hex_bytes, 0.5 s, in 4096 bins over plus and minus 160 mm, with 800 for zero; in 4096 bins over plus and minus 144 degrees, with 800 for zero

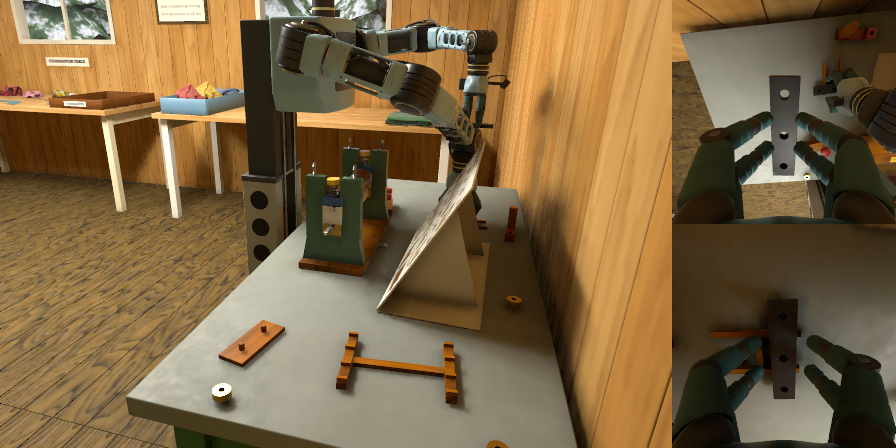R 353 458 1264, 0 100 0, -97 0 23, 46, tips 18 -31 131, 19 31 131, -19 31 131, -19 -31 131. L 407 213 1411, 0 100 0, -38 0 -93, 21, tips 18 19 130, 19 -19 130, -19 -19 130, -19 19 130. Base. Camera 481, 0 36 93, 100 -1 0

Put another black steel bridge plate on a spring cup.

7F77F18158068037F9E8880889E7F580072B7E88007297E88008B87E8800800800800800800F1D800800800800800800800800800800800800800800800
